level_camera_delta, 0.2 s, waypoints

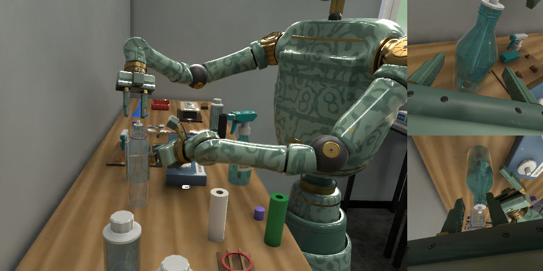R -189 238 908, 9 85 -53, 92 13 37, 38. L -144 339 845, -84 30 45, 47 -1 88, 99. Base. Camera 427, 2 31 95, 100 -7 0

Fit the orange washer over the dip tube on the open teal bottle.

R494514515523470522500 L483510509500500500500 B500500500
